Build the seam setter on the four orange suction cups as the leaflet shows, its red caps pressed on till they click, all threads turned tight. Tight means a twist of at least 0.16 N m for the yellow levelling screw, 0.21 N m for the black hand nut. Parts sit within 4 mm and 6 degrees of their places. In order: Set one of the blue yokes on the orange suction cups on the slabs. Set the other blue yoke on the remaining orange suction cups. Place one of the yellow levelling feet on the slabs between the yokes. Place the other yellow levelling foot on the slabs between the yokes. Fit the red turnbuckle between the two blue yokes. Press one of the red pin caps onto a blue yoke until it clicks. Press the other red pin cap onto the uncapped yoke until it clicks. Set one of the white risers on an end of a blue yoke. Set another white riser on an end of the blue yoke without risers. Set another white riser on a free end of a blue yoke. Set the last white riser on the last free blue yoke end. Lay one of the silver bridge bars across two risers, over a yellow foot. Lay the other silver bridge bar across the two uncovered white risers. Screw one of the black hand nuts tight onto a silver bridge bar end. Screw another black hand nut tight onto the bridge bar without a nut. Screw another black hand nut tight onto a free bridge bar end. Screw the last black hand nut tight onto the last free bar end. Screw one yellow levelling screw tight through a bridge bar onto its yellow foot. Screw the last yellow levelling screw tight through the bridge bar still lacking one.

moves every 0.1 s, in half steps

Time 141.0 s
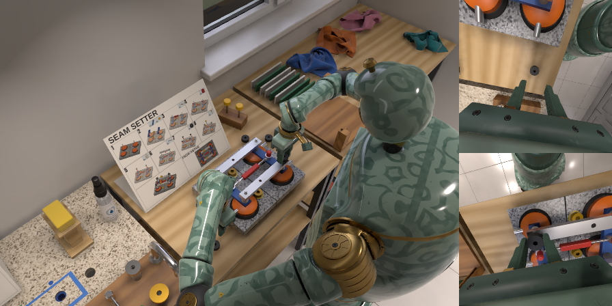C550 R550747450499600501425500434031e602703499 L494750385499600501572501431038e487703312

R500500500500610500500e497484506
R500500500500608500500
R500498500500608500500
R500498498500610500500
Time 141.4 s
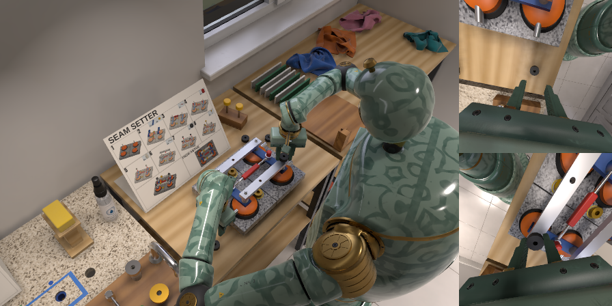C550 R550747450499600501401499510031e601699501 L494750385499600501572501431038e487703312

R500500498500610500500e496488504
R498500498498610500500
R498500500498610500500
R498500500500610500500
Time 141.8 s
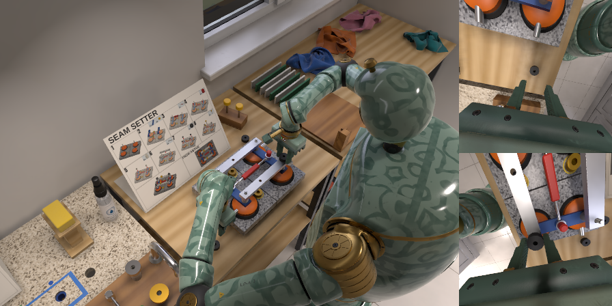C550 R550747450499600501440499580031e600696502 L494750385499600501572501431038e487703312

R498500500500610500500
R498500500498610500500e498492502
R498500500498608500500
R498500500500610500500
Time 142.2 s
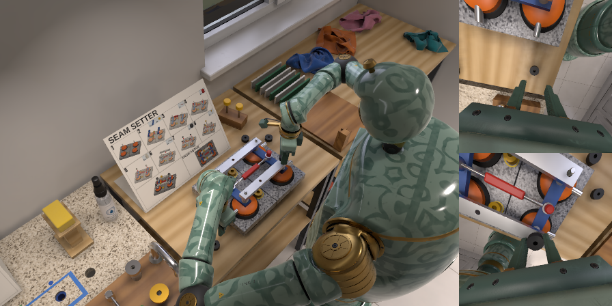C550 R550747450499600501519499598031e600693503 L494750385499600501572501431038e487703312

R498500500500610500500
R498500500498610500500
R498498502500606500500e502492502
R498498502500588502500
